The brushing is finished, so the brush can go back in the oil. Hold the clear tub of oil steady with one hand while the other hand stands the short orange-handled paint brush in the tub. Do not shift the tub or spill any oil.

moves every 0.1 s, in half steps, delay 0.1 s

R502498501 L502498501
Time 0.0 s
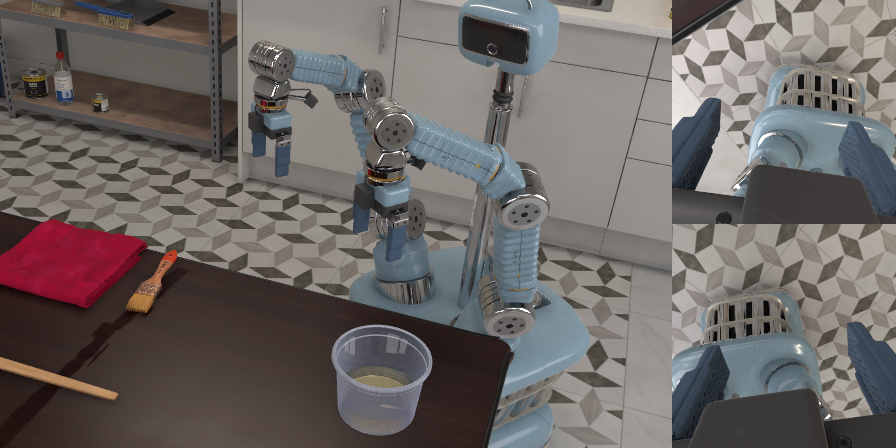C531 R477700646500600500447500585094e525675700 L531693560500600500447500585094e596675581

R502492501 L502492501
R502478501e498482499 L502478501e498482499
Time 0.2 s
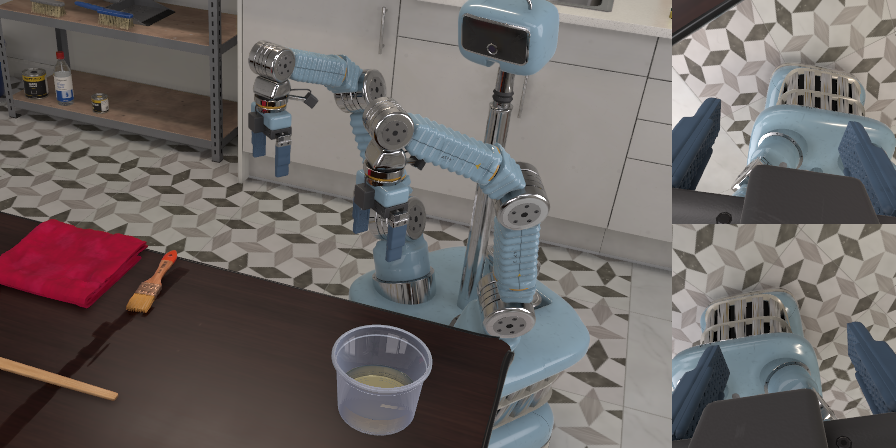C531 R477699646500600500447500585094e525675700 L531693560500600500447500585094e596675581

R502462501e500464500 L502462501e500464500
R502448501e499454497 L502448501e497454501
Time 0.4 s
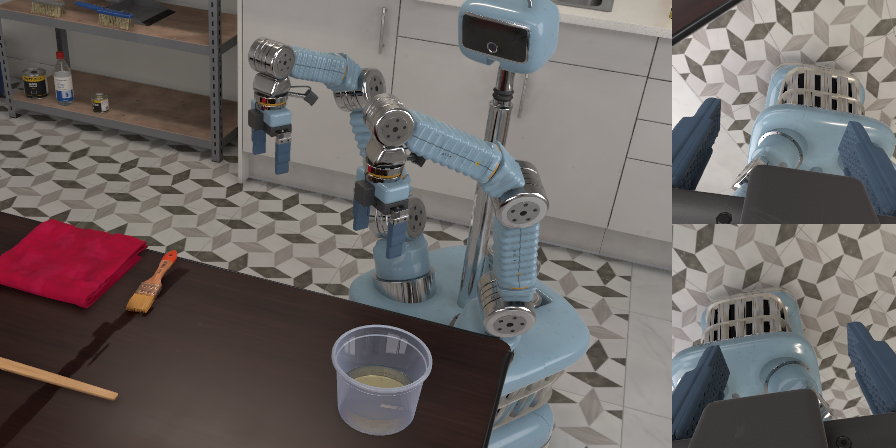C531 R477696646500600500447500585094e525672700 L531689560500600500447500585094e596672581

R502444501e497456493 L502444501e493456503
R500446500e496456495 L500446500e495456504
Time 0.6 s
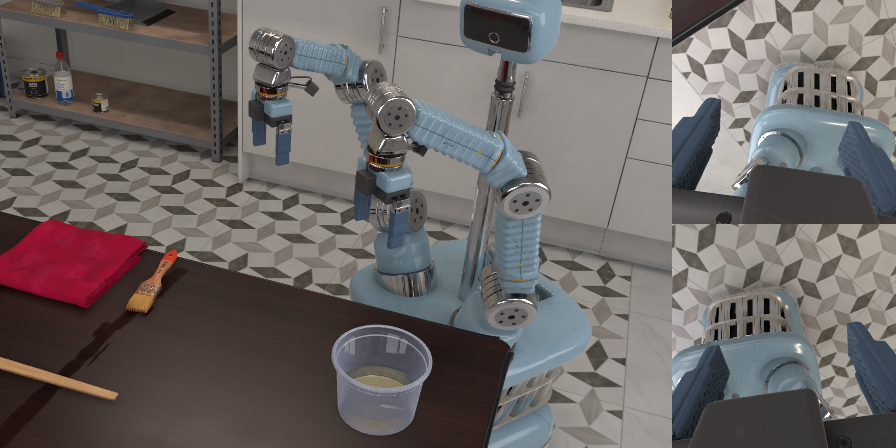C531 R477690646500600500447500585094e525667699 L531683560500600500447500585094e595667581

R500450500e497454498 L502448501e498454503
R502454501e500454500 L502452501e499454497
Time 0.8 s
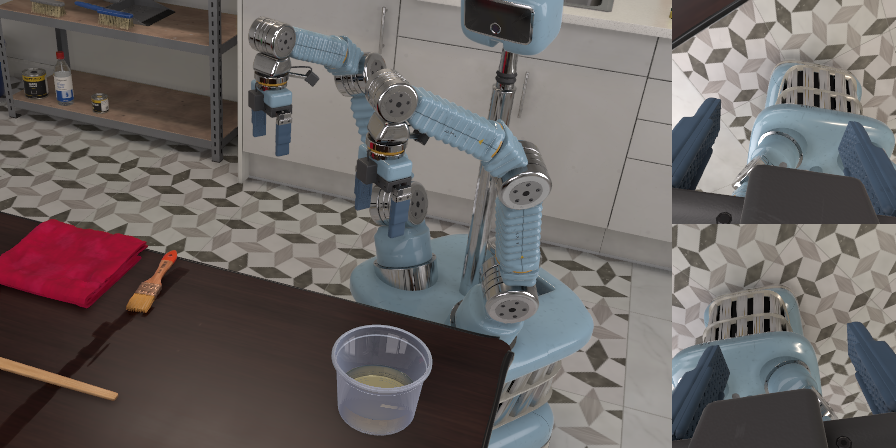C531 R477685646500600500447500585094e525662699 L531678560500600500447500585094e595662582

R502462501e502454504 L502462501e506456495
R503476499e502468504 L502478501e508470496
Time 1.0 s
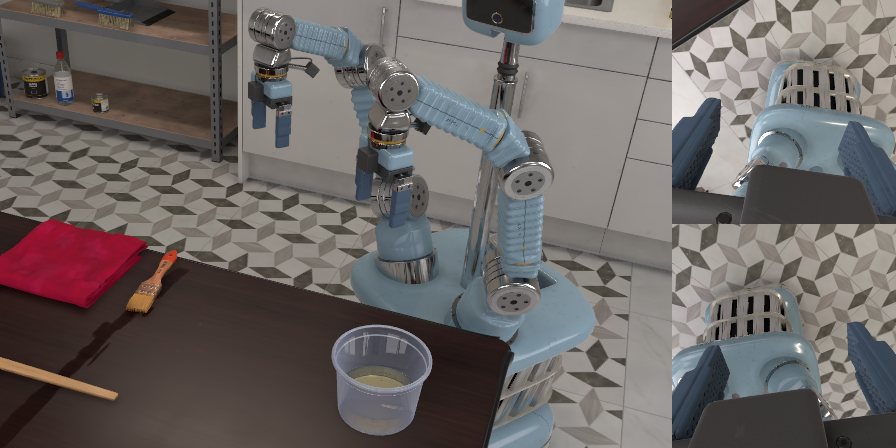C531 R477681646500600500447500585094e525657699 L531674560500600500447500585094e595657581

hold
R502498501
